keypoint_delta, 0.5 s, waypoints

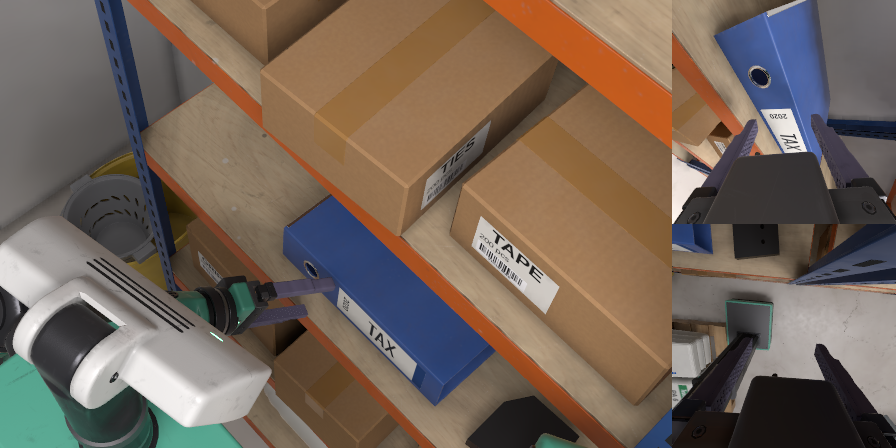R 219 1070 236, 0 100 0, 68 0 -74, 80. L 7 1254 599, 81 46 36, 46 -88 10, 68. Camera 2280, 3 87 50, 100 -3 0

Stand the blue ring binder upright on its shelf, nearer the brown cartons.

R500500500 L550506435451501575471501537
